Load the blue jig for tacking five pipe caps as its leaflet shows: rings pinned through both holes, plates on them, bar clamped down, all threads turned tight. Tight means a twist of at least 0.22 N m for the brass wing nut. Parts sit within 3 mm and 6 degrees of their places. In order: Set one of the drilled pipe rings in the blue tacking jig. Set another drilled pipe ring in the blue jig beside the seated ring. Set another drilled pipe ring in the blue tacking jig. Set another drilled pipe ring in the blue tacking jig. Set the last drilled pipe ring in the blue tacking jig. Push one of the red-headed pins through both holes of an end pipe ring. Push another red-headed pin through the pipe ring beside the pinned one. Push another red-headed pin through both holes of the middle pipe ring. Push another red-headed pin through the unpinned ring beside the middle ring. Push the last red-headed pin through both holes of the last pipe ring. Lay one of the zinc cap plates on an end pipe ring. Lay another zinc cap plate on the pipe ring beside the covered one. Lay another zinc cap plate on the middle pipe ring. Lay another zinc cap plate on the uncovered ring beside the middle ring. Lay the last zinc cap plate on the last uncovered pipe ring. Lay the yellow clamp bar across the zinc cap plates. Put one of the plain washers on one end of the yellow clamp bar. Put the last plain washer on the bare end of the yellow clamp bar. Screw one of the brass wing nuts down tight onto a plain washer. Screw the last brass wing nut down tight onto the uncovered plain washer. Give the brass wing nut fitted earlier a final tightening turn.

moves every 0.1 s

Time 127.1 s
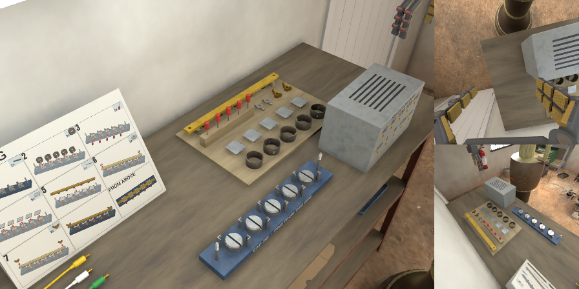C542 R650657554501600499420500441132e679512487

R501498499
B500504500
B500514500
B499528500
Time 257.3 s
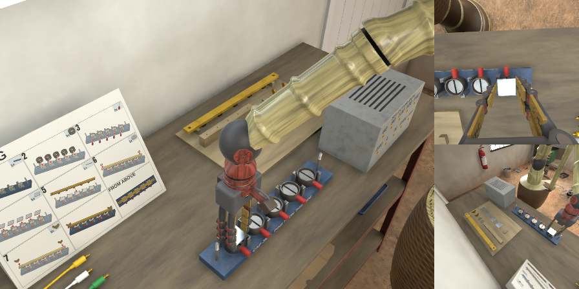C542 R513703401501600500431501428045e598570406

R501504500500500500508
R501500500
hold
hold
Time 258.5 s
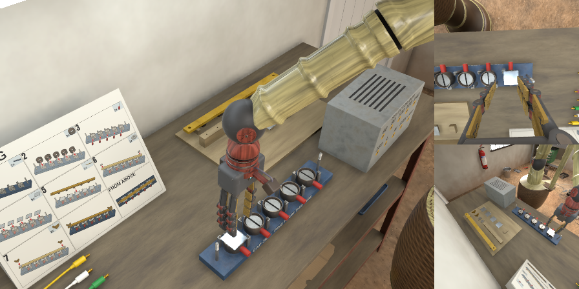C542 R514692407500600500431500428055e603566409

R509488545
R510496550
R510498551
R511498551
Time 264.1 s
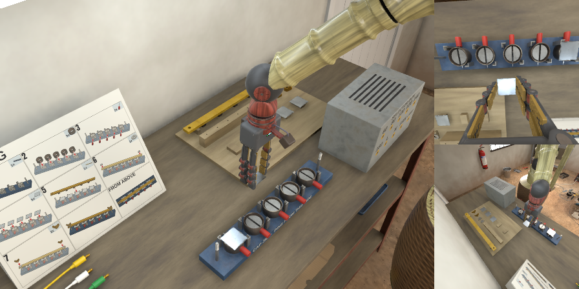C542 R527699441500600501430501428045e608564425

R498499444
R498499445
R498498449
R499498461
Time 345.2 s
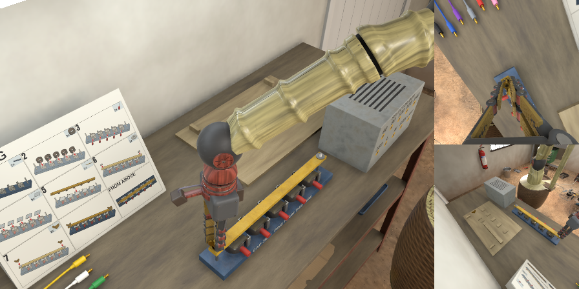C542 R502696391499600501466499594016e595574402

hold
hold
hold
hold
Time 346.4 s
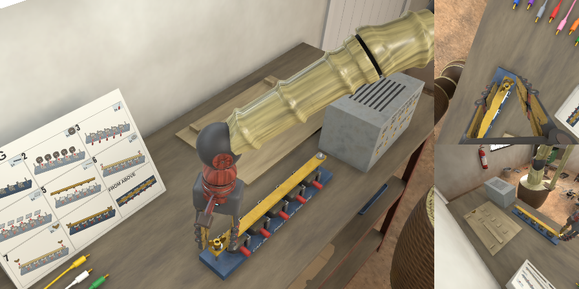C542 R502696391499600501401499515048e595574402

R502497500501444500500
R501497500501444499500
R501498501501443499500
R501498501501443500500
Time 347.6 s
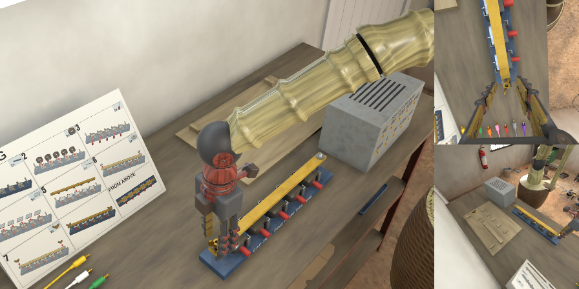C542 R502696392499600501571502430048e595574402

R501498500501444500500
R501498499501444500500
R502498499501444500500
R502498499501444500500
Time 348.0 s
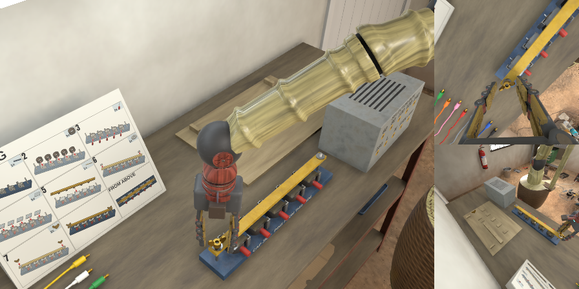C542 R502696392499600501600501505048e595574402

R502498500501443500500
R502498500501443500500
R501498500501444500500
R501498499501444500500
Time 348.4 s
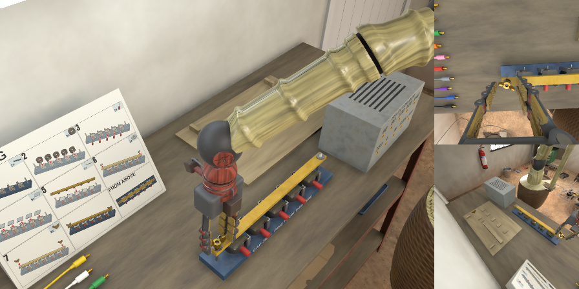C542 R502695392499600501563500578048e595574402

R502498499501444500500
R502498500501456500461
R502498500501478500500
hold
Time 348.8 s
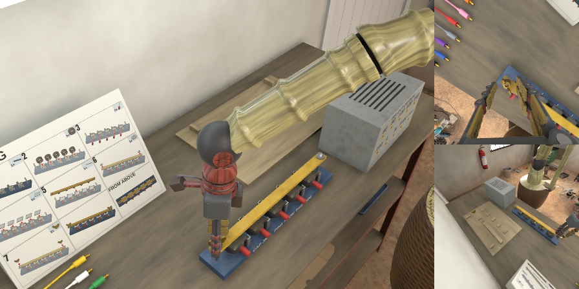C542 R502695392499600501507499600048e595574402

hold
hold
hold
hold
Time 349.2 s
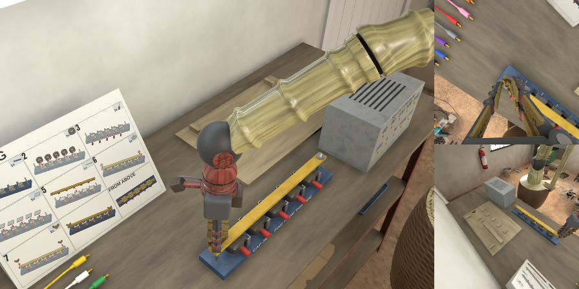C542 R502696392499600501506499600020e595574402

hold
hold
hold
hold
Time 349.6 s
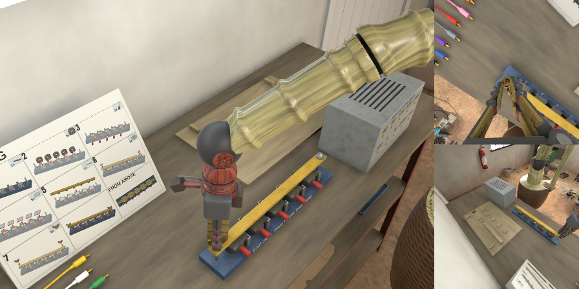C542 R502696391499600501507499600015e595574402

hold
R501498500500513500500
R501498500499535500500
R501498500499550501500
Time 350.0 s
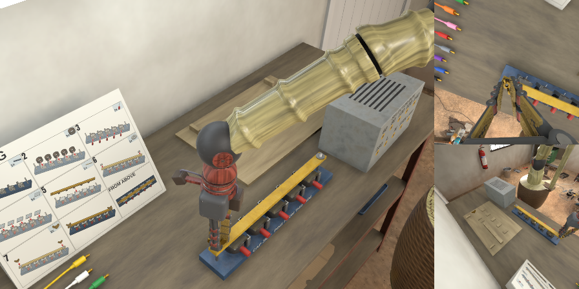C542 R502696391499600501539500592015e595574402

R501498500499555501500
R501498500499556500500
R501498500499557500500
R501498500499557501500
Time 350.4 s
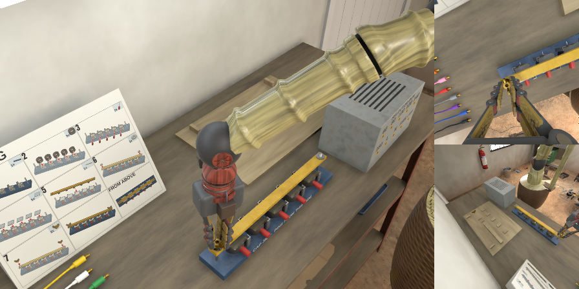C542 R502696391499600501590500543015e595574402

R501498500499557501500
R501498500499556501500
R502498500499556501500
R502498500499557501500
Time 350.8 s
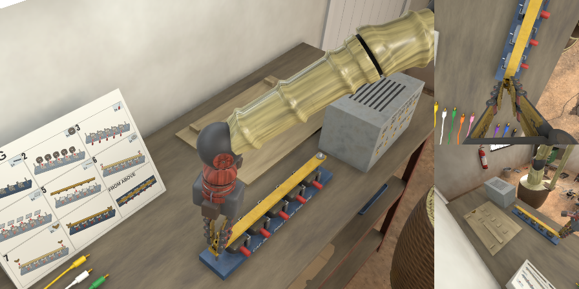C542 R502696392499600502588502452015e595574402

R502498500498557501500
R502498500498556501500
R502498500499556500500
R502498500499557500500
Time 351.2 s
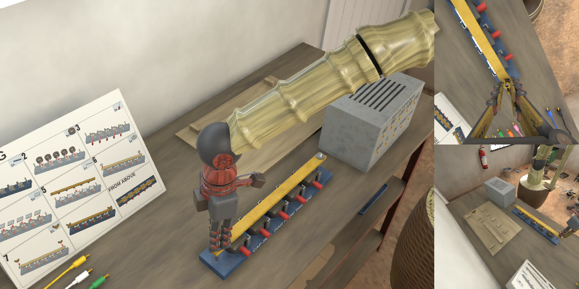C542 R502696392499600502523502403015e595574402

R502498500498557501500
R502498500498556501500
R502498500499556501500
R502498500499557501500
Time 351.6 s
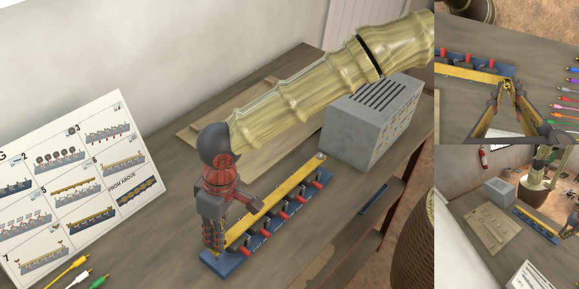C542 R502696392499600502452501412015e595574402

R502498499499557501500
R502498499498556501500
R502498499498556501500
R502498499499557501500
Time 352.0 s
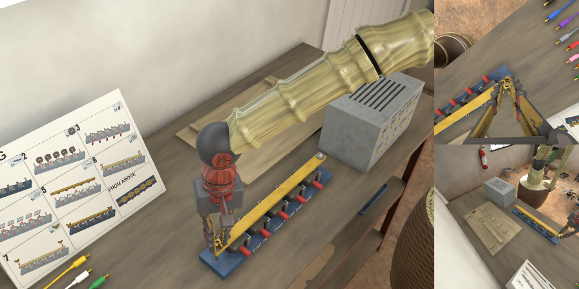C542 R502696392499600501401500487015e595574402

R502498499499557501500
R502498499499556501500
R501498499499556501500
R501498499499557501500
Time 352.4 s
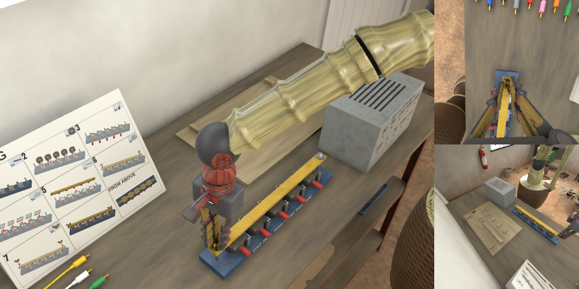C542 R502696392500600501418499557015e594574402

R501498499499557501500
R501498500499544501500
R501498500500522501500
hold
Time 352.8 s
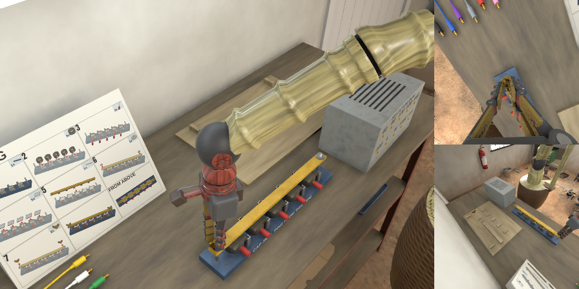C542 R502696392500600501466499594015e594574402

hold
hold
R501498500500500501533
hold
hold
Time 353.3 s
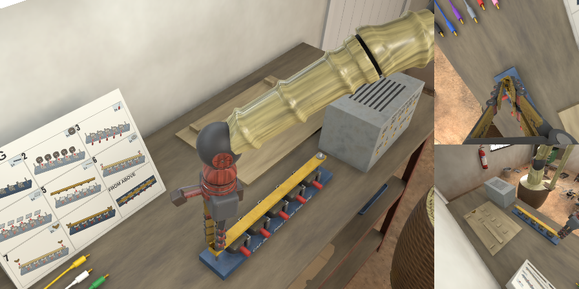C542 R502696392499600501466499594015e595574402

hold
hold
hold
hold
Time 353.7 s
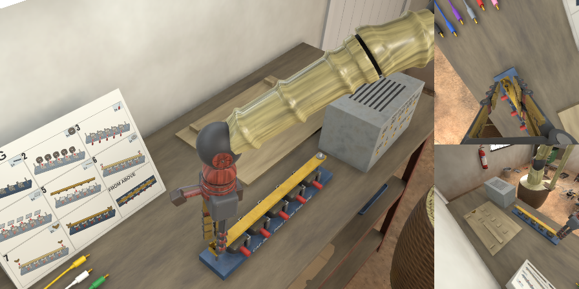C542 R502696392499600501466499594037e595574402

hold
hold
R502498499
R502498499500487500500
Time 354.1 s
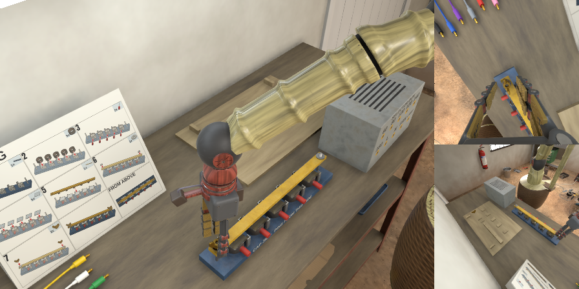C542 R502696391499600501464499593048e595574402

R502498500501465500500
R502498500501449500500
R502498500501444499500
R502498500501444499500
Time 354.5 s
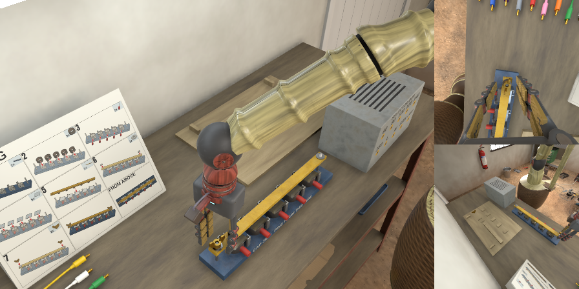C542 R502696391499600501411499545048e595574402

R501498500501444500500
R501498500501444500500
R502498500501444499500
R502498500501444499500
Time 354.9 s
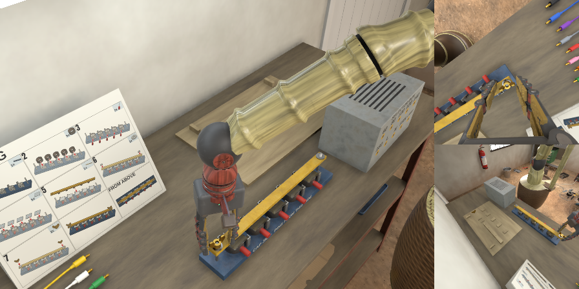C542 R502696391499600501407500464048e595574402

R501499500501444500500
R501498501501443500500
R502498501501443499500
R501498500501444499500
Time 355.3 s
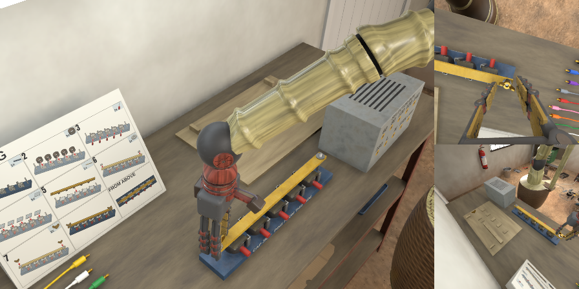C542 R502696392499600501465501406048e595574402

R501499499501444500500
R501498499501444500500
R502498500501444500500
R501498500501444500500
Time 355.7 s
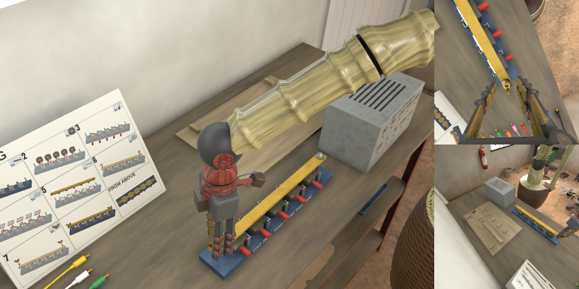C542 R502696392499600501545502411048e595574402

R501498500501444500500
R501498500501444499500
R501498500501444499500
R501498499501443500500
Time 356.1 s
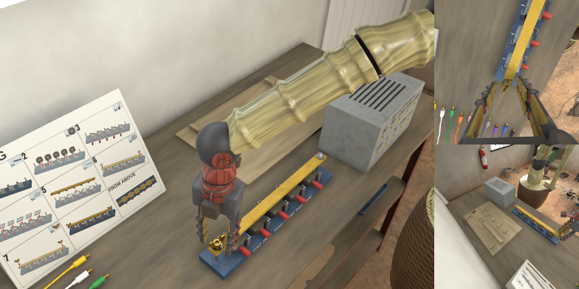C542 R502696392499600501597501474048e594574402

R502498499501443500500
R502498499501444500500
R502498500501444500500
R502498500501444500500
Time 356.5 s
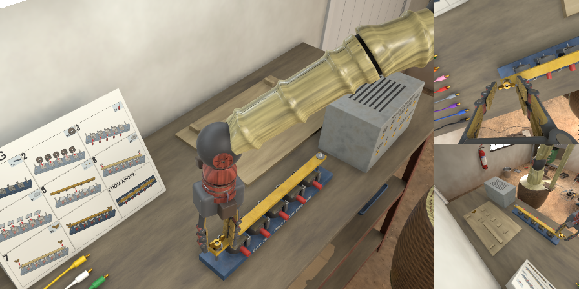C542 R502696392499600501584500555048e595574402

R502498500501444500500
R501498499501444500500
R501498499501444500500
R502498500501456500461
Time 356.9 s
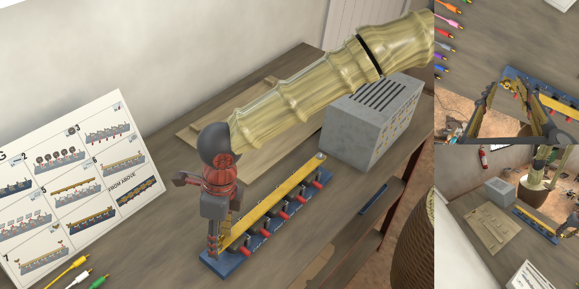C542 R502696391499600501526499597048e595574402

R502498500500478500500
hold
hold
hold
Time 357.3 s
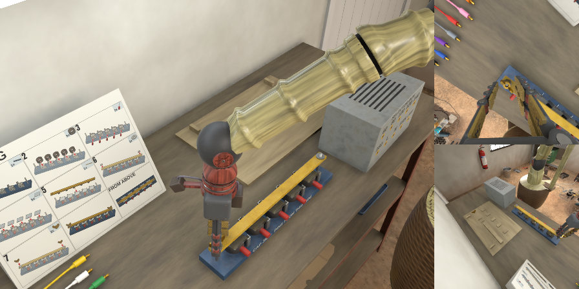C542 R502696391499600501507500600037e595574402

hold
hold
hold
hold
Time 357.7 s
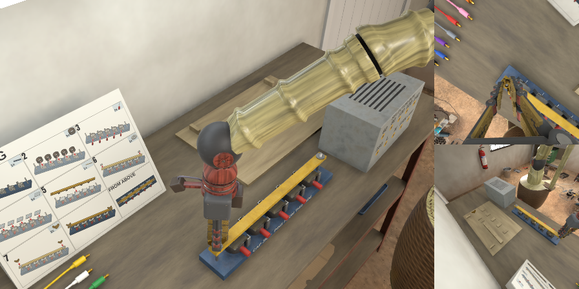C542 R502696392499600501507499600016e595574402

hold
hold
hold
R501498500500513500500
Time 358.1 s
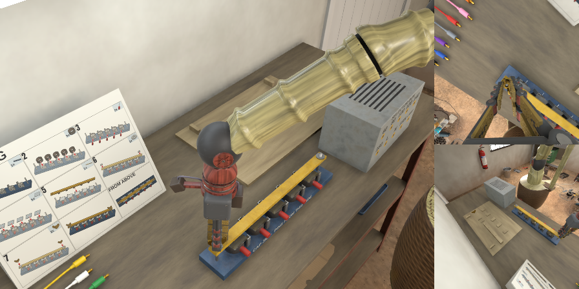C542 R502696391499600501509500600015e595574402

R501498500500535500500
R501498500500550500500
R501498500499555501500
R501498500499556501500
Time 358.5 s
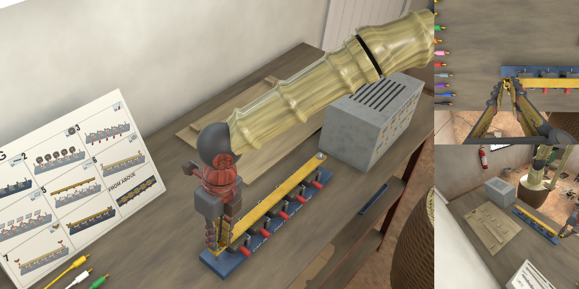C542 R502696391499600501573500568015e595574402

R501498500499557501500
R501498500499557500500
R501498500499557501500
R502498500499556501500
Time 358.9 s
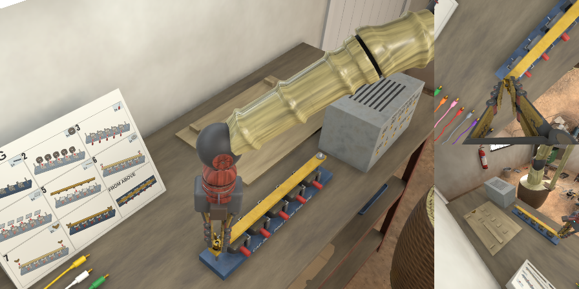C542 R502696392499600502600501491015e594574402

R502498500499556501500
R502498500498557501500
R502498500498557501500
R502498500499556501500
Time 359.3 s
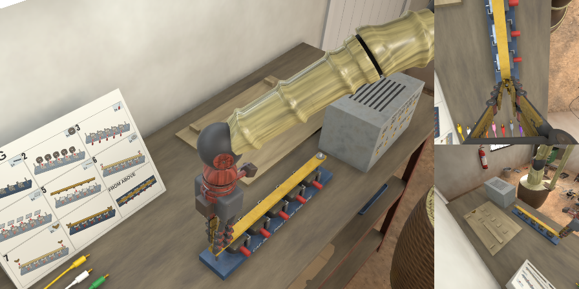C542 R502696392498600501560502420015e595574402

R502498500499556500500
R502498500498557500500
R502498500498557501500
R502498500499556501500
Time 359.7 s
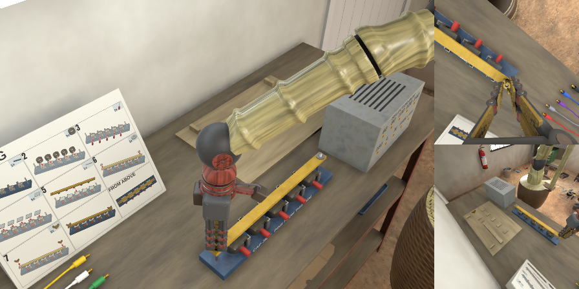C542 R502696392499600502481501402015e595574402

R502498500499556501500
R502498500499557501500
R502498499499557501500
R502498499499556501500
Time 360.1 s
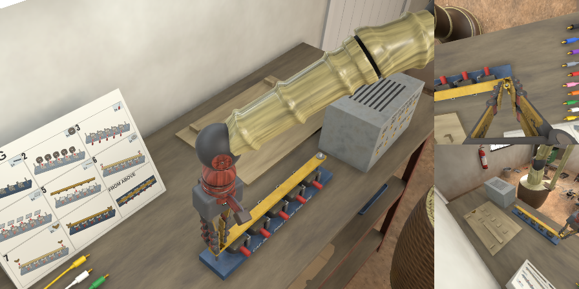C542 R502696392500600502414501449015e594575402

R502498499499556501500
R502498499498557502500
R502498499499557502500
R502498499499556501500
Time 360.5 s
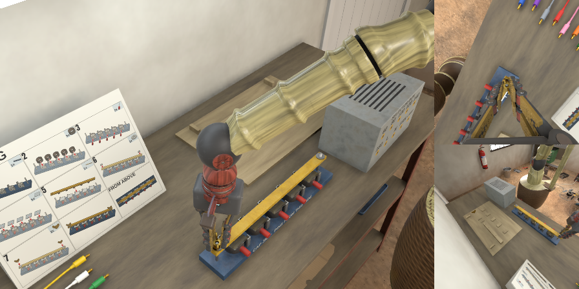C542 R502696392499600502404499529015e595574402

R502498499499556501500
R501498499499557501500
R501498499499557501500
R501498500499544501500
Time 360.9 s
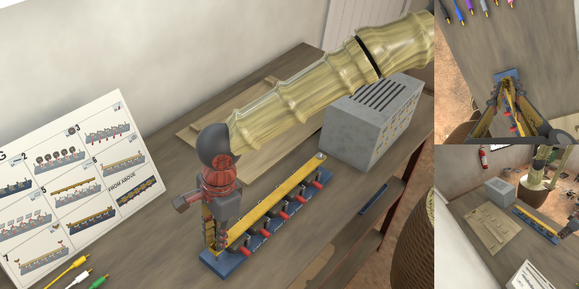C542 R502696392500600501449498586015e594575402

R501498500499521501500
hold
R501498500500501500500
hold
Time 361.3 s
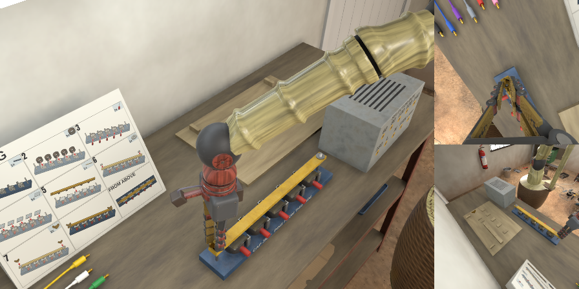C542 R502696392499600501466499594015e594575402

hold
R502498499500500500533
hold
hold
hold
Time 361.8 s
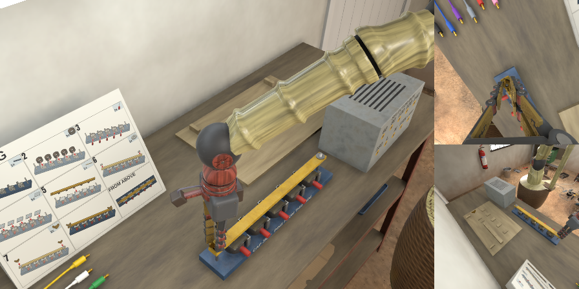C542 R502696391499600501466499594017e594574402

R501498500
hold
hold
hold
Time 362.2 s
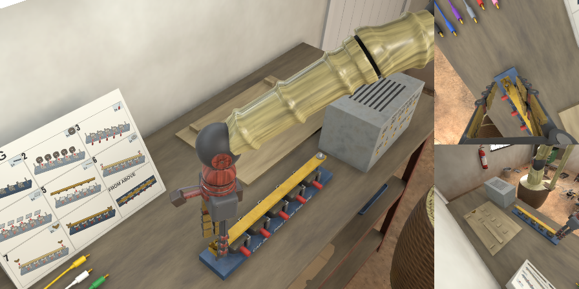C542 R502696391499600501466499594048e594575402

hold
hold
R502498500500487501500
R502498500501465500500
R502498500501450500500
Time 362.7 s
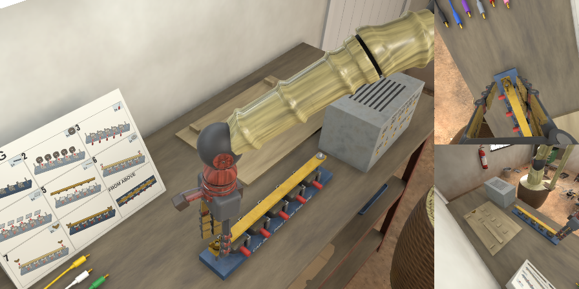C542 R502696392499600501445498584048e595574402

R501498499501444500500
R502498500501443500500
R502498500501444499500
R502498500501444499500
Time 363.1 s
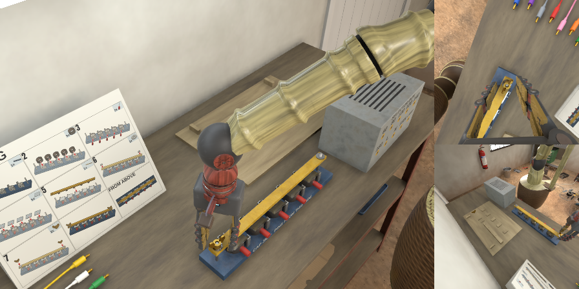C542 R502696391499600501401499516048e595574402

R501498500501444500500
R501498500501444500500
R502498501501444499500
R502498500501444499500
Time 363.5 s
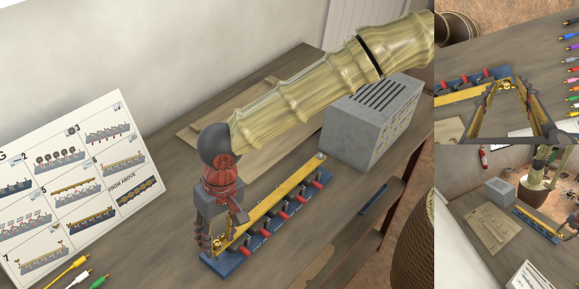C542 R502696392499600501422500437048e595574402

R501498500501444500500
R501498500501443500500
R501498500501443500500
R501498500501444500500
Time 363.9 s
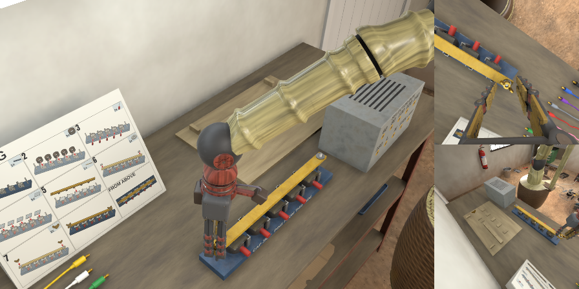C542 R502696392499600501495501400048e595574402

R501498500501444499500
R501498500501444499500
R501499500501444500500
R502499499501444500500
